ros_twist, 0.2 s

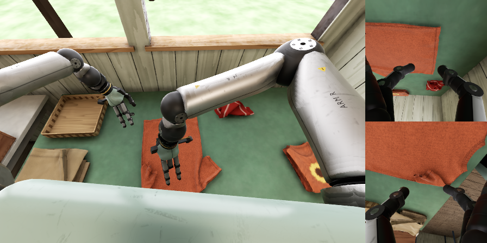R 308 101 192, -4 21 -98, -87 -49 -7, 60, tips 0 -40 145, 23 101 130, 0 38 146, -23 101 131. L 547 299 186, 6 -43 -90, 99 13 0, 40, tips 0 30 145, 23 -101 131, 0 -28 147, -23 -102 130. Base. Head 5 57. Camera 125 9 761, 54 4 -84, 8 -100 0

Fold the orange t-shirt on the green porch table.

right_twist: {linear: {x: -0.024, y: 0.108, z: -0.013}, angular: {x: 0.05, y: -0.07, z: 0.23}}
right_gripper: {position: 0.060}
right_thumb: {thumb_x: 0.000, thumb_y: 0.000, thumb_z: 0.000}
right_index: {index_x: 0.000, index_y: 0.000, index_z: 0.000}
right_middle: {middle_x: 0.000, middle_y: 0.000, middle_z: 0.000}
right_ring: {ring_x: 0.000, ring_y: 0.000, ring_z: 0.000}
left_twist: {linear: {x: 0.080, y: -0.025, z: -0.017}, angular: {x: -0.17, y: -0.01, z: 0.07}}
left_gripper: {position: 0.039}
left_thumb: {thumb_x: 0.000, thumb_y: 0.000, thumb_z: 0.000}
left_index: {index_x: 0.000, index_y: -0.005, index_z: -0.005}
left_middle: {middle_x: 0.000, middle_y: 0.000, middle_z: 0.000}
left_ring: {ring_x: 0.000, ring_y: 0.000, ring_z: 0.000}
cmd_vel: {linear: {x: 0.000, y: 0.000}, angular: {z: 0.00}}
head: {pan: 0.00, tilt: 0.00}
